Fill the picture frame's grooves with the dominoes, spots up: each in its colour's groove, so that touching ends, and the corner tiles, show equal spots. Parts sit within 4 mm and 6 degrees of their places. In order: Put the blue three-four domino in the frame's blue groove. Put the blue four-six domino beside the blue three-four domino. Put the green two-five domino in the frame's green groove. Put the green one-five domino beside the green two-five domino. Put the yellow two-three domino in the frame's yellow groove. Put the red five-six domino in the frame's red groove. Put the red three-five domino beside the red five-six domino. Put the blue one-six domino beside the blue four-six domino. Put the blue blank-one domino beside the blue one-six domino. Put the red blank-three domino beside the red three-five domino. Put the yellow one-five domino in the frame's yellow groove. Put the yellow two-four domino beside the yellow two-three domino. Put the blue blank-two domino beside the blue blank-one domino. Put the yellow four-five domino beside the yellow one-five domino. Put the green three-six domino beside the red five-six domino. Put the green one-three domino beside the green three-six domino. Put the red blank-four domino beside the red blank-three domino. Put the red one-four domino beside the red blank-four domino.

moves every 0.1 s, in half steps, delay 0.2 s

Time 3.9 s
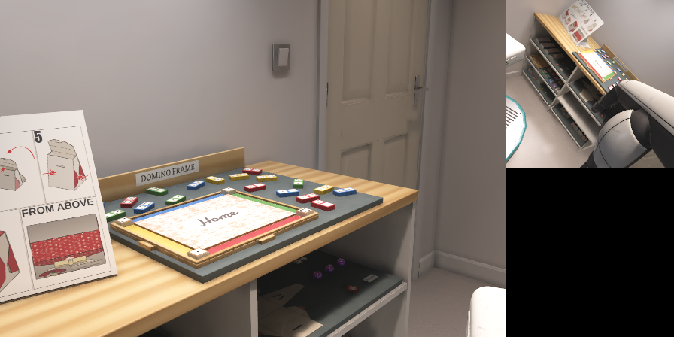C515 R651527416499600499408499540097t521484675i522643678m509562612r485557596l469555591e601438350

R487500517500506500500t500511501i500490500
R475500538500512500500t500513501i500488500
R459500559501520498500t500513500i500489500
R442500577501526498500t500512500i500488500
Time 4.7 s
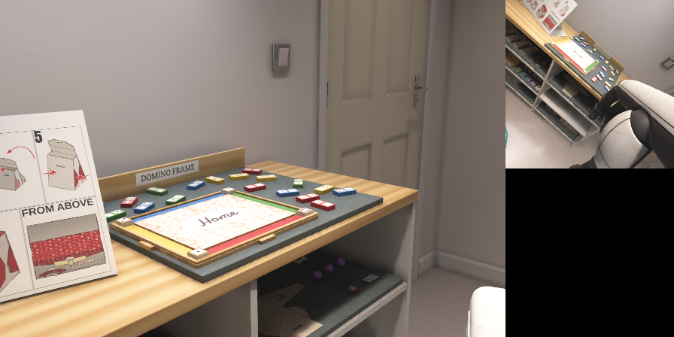C515 R637528436499600498420501560061t522509677i522620678m509562605r486557594l470556585e596437352

R400500580505532498500t500509493i501488481
R396498574507532498500t500510486i502490484
R393498569506532500500t500507486i502490490
R390498562506532500500t500503492i501496497
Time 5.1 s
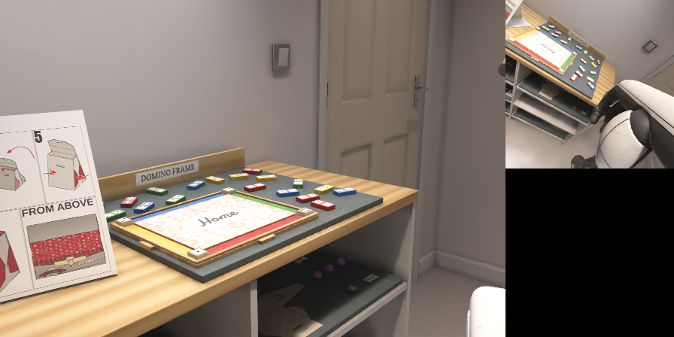C515 R616528454500600497437502578038t522523673i522603662m509562605r486557594l470556585e587435351

R387498556506532500500t501506490i500497499
R386498549506530500500t502511493i500497500
R387498541504528500500t500501500i500498499
R391500534504526500500t500500502i501495498m500500497r500501497l500500497
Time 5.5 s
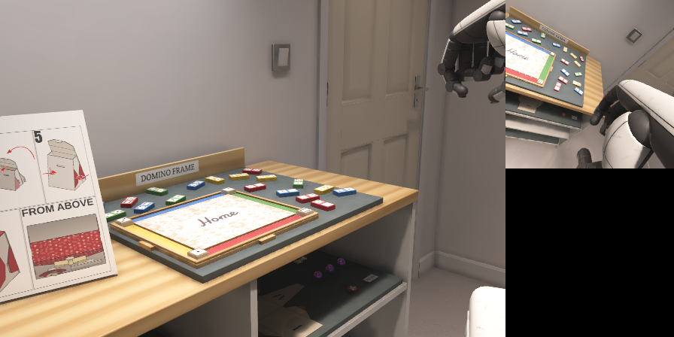C515 R593529468499600498458501591026t523532658i524597656m509562605r486557594l470556585e579433348

R393498531504524500500t500500498i500498500m500500501r499500500l500499500
R397498524504522501500i500499501m500500501
R406498518504522501500t501502497r500500502
R405500514504522501500t501504499
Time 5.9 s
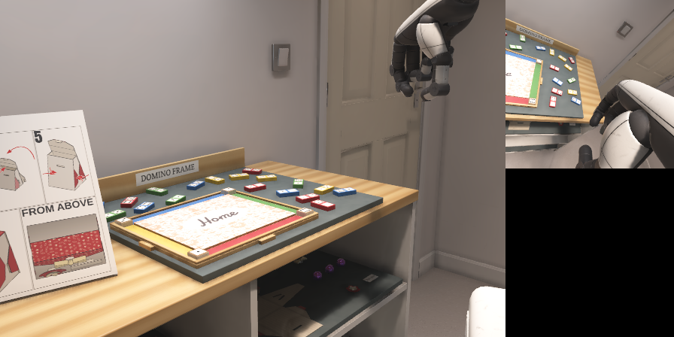C515 R570529475500600499476501597021t523535656i524593656m509562604r486557593l470555584e574432347

R404500511502520501500i501498499m500500499r500501499l501501499
R403498509502520501500i500499500m500500501r500501500l501501500
R400500506502522501500i500498499m500501500
R395500502502522501500t500503499i500497499m500500497r500500497l500500498
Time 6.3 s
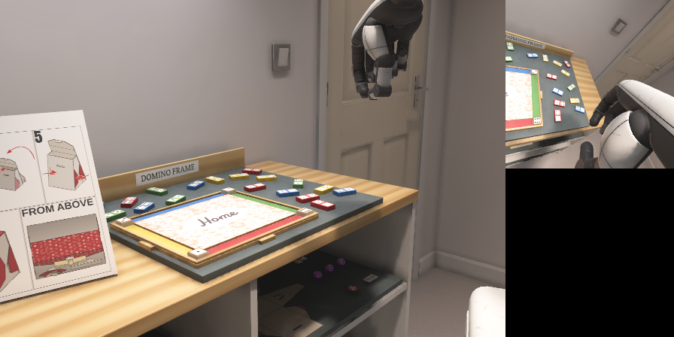C515 R549529478500600499493501600017t524539654i525593656m509562605r486557593l470555584e570433348

R391502496499522502500t500501500i500501500m500501500r500499500l500499500
R384500491499524502500m500500501
R377502486500526500500t500499501r500500502
R377502482500526500500
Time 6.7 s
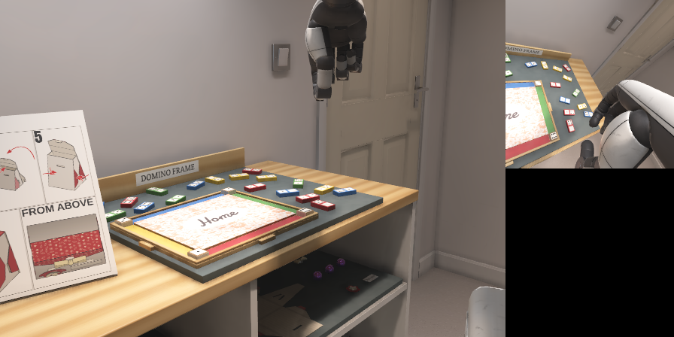C515 R526530479500600499510501599015t524541654i525592656m509562604r486557593l470555584e565434352

R381502477499526502500
R390500474499524502500
R405500473500520500500
R430502476500514500500
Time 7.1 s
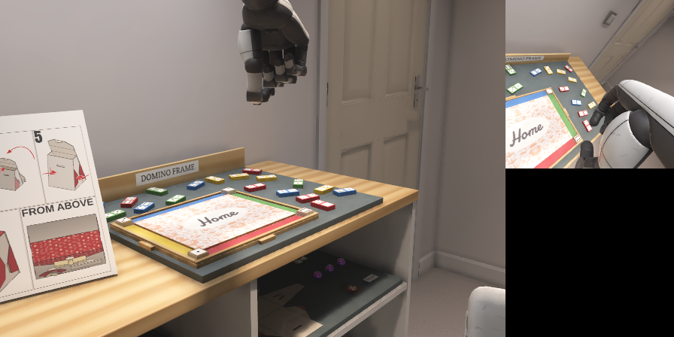C515 R499530474500600500530500595017t524540655i525594656m509562605r486557594l470555584e553438359

R455502483499508502500
R478500490499504502500
hold
hold
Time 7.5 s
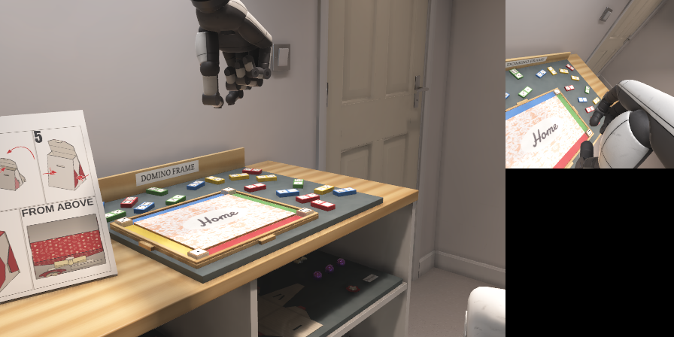C515 R485531470500600501540499592017t524540655i525594656m509562605r486557594l470555584e544442362

hold
hold
R503496499
R503496497
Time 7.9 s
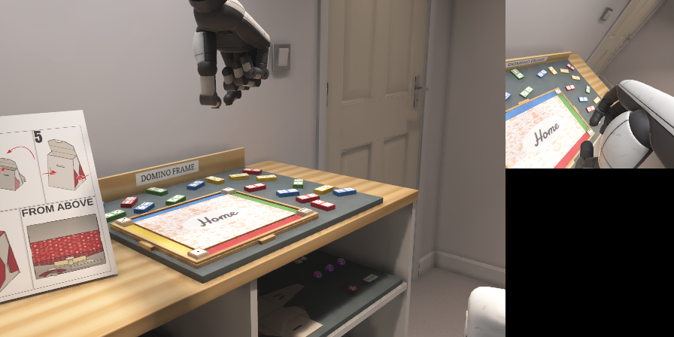C515 R485531470500600500540500592017t524540655i525594656m509562605r486557594l470555584e543442362

R503496497
hold
hold
R503498499 B501499500
B504494500
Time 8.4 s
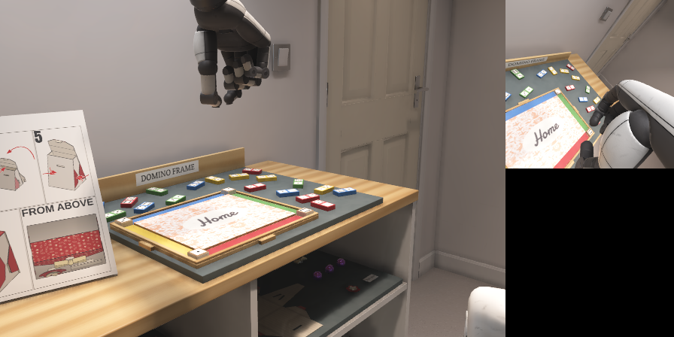C515 R485530470500600500540500592017t524540655i525594656m509562605r486557594l470555584e544442362

B510485500
B517474500
B523465500
B528457500
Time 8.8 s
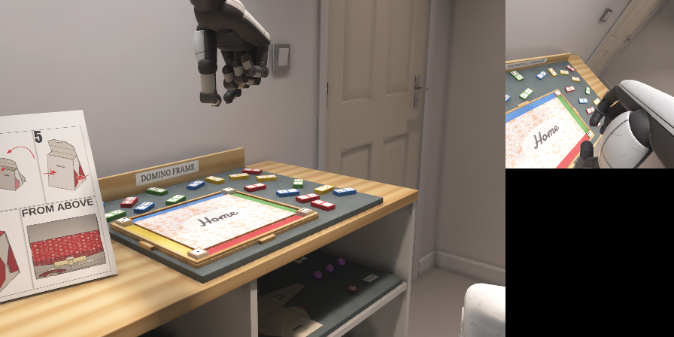C515 R485530473500600501540499592017t524540655i525594656m509562605r486557594l470555584e543442366

B532452500
B535448501
B535446501
B534447500
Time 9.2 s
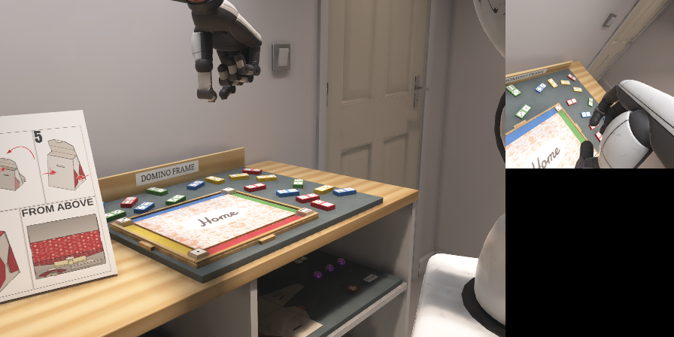C515 R481530494500600501540499592017t524540655i525594656m509562605r486557594l470555584e540442386

B533450500
B530456500
B525463500
B520470500
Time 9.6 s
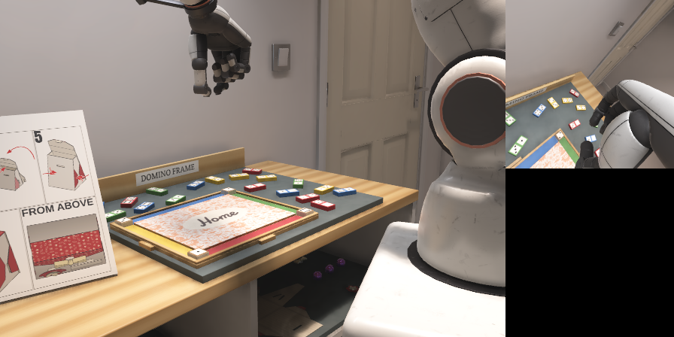C515 R476531522500600500540500592017t524540655i525594656m509562605r486557594l470555584e535442414

B514479500
B507489500
hold
hold
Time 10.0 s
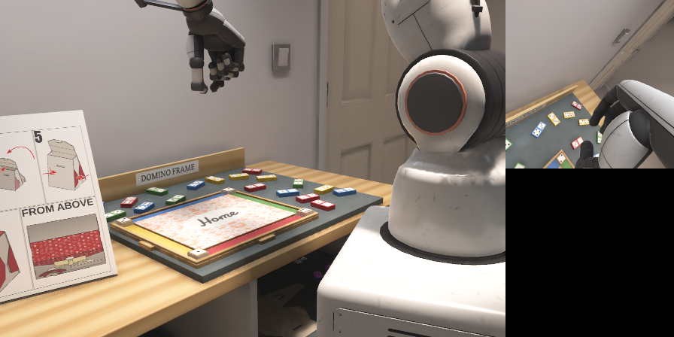C515 R473531538500600500540500592017t524540655i525594656m509562605r486557594l470555584e532442430

hold
hold
hold
hold
